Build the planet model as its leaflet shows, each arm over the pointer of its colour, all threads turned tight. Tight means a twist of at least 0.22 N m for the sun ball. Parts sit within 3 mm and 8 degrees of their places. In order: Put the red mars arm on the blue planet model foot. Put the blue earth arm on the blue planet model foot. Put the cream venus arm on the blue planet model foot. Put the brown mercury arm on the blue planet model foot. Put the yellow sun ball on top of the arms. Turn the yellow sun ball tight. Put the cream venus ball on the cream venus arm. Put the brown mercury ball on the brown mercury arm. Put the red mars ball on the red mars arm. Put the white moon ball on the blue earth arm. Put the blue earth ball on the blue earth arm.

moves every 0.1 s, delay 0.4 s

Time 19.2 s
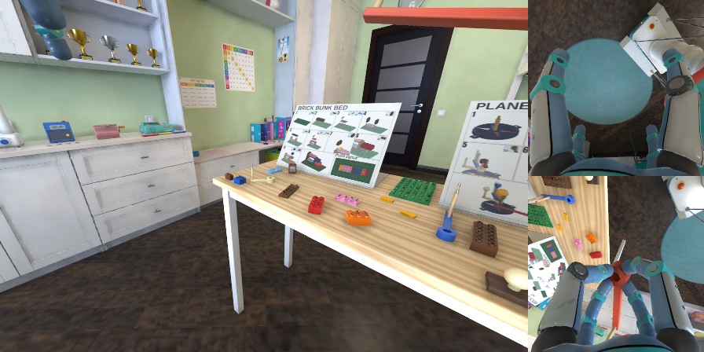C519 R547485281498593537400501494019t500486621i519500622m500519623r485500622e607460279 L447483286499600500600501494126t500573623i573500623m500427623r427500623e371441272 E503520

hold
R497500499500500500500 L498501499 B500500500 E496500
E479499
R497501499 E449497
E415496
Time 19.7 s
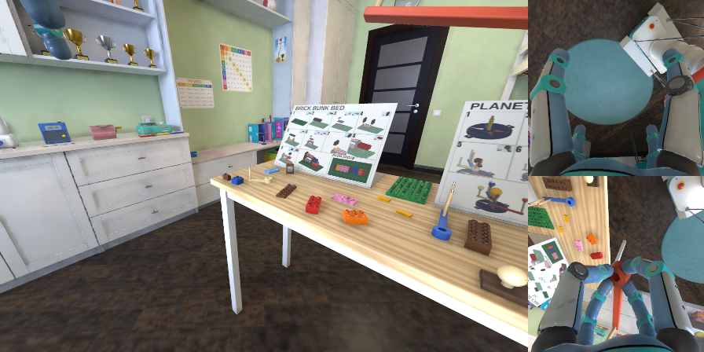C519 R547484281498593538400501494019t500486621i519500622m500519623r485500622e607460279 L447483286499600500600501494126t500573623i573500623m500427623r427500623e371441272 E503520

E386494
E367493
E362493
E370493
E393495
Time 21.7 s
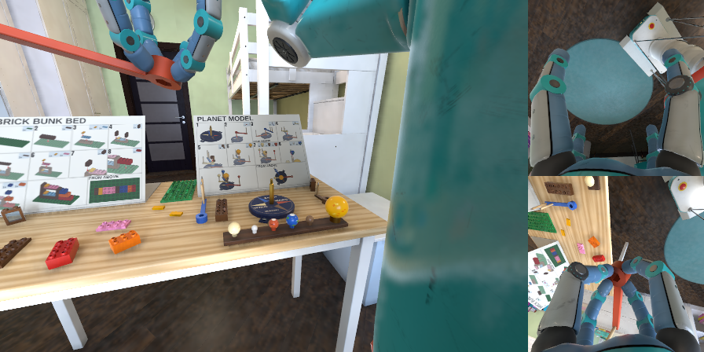C517 R476489299471593522446503416019t500486621i519500622m500519623r485500622e514460347 L420484215500600500558501581126t500573623i573500623m500427623r427500623e391442143 E445517

R484540520503518495500e510508505
R483540521503518495500e506515505
R483540521503518495500
R484539520503518495500
R484539520503518495500
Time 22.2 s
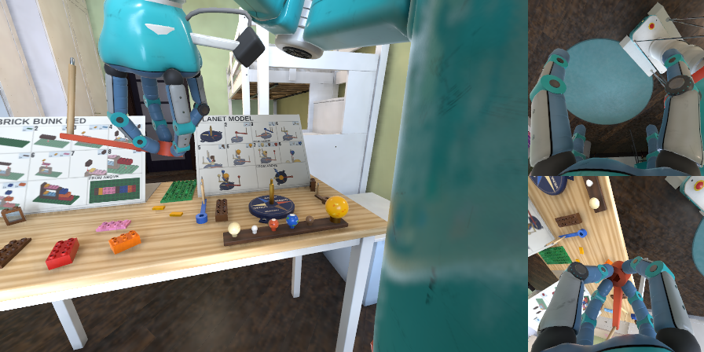C517 R469510310490594533423514438019t500486621i519500622m500519623r485500622e513460347 L420484215500600500558501581126t500573623i573500623m500427623r427500623e391442143 E445517

R484540521503519495500
R484539521503518495500
R484538520503517495500
R485537519503516496500
R488528514502513497500
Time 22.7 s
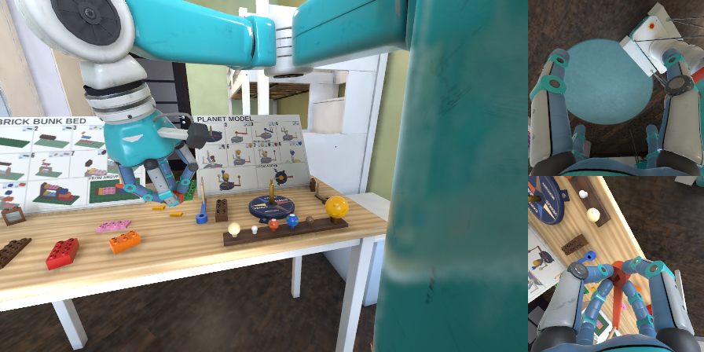C517 R460532322512592538408525469019t500486621i519500622m500519623r485500622e504472344 L420484215500600500558501581126t500573623i573500623m500427623r427500623e391442143 E445517

R492518509501508498500
R496509504501504499500
hold
hold
hold
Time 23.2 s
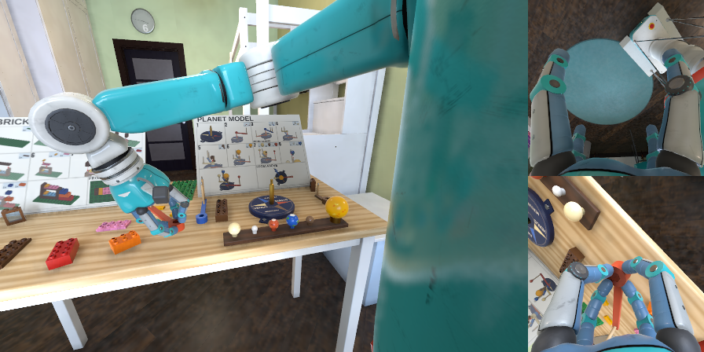C517 R454549332531588535406534498019t500486621i519500622m500519623r485500622e497483339 L420484215500600500558501581126t500573623i573500623m500427623r427500623e391442143 E445517

hold
hold
R498501499
hold
R499501499
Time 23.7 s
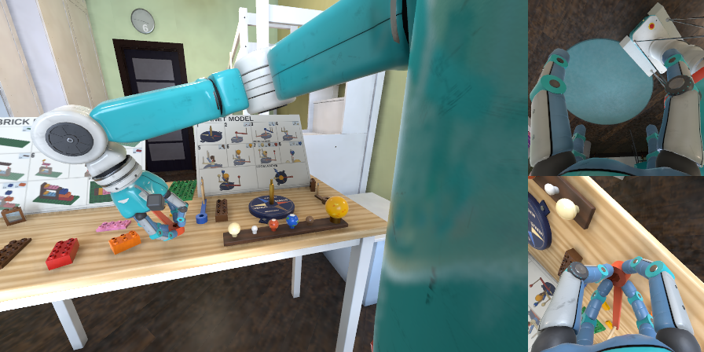C517 R453551333532588535406535500019t500486621i519500622m500519623r485500622e497484339 L420484215500600500558501581126t500573623i573500623m500427623r427500623e391442143 E445517

hold
hold
R499507499
R499513499
R500516499
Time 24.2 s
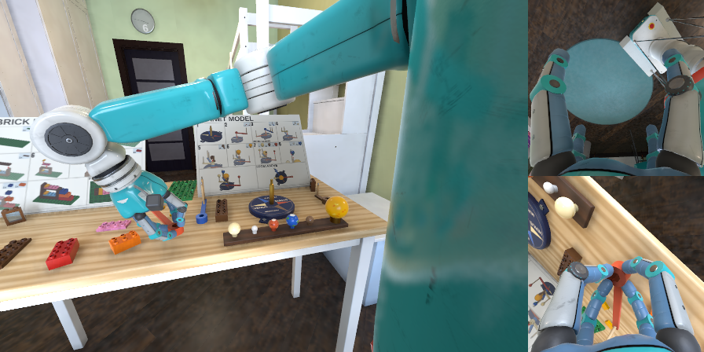C517 R453551333532588535406535500019t500486621i519500622m500519623r485500622e497484339 L420484215500600500558501581126t500573623i573500623m500427623r427500623e391442143 E445517

R500517499
R500514499
R500509499
R499507499
R499506499
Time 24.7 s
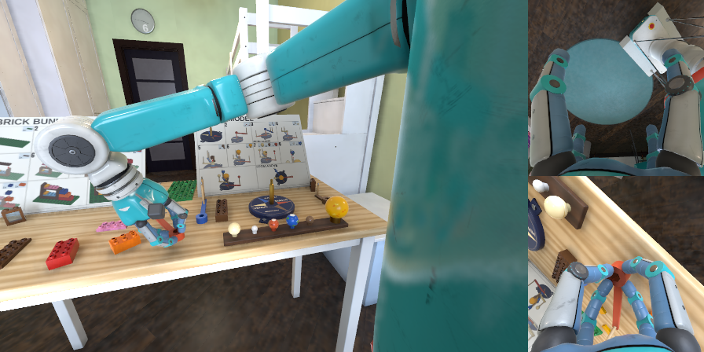C517 R453556333533588535406535500019t500486621i519500622m500519623r485500622e496487338 L420484215500600500558501581126t500573623i573500623m500427623r427500623e391442143 E445517

hold
R500503498
hold
hold
Rt500507496i484500492m500484492r513500493
